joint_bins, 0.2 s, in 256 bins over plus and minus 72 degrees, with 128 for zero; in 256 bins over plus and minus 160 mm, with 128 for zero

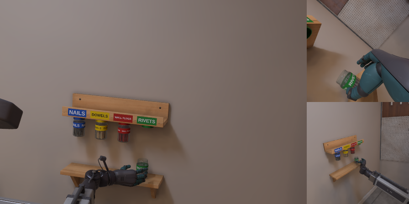R joints -5 106 40 -78 -55 160, 721 -109 964, 98 -20 0, -20 -98 -1, 72, tips 15 4 122, 21 91 122, 4 91 123, -13 91 120, -28 92 103. Torso joints 302. Base. Camera -980 -524 1588, 96 20 -17, 22 -97 7

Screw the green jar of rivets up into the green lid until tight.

129 127 139 128 129 129 198 128 128 128 128 128 128 128 128 128 128 128 128 128 128 128 128 128 128 128
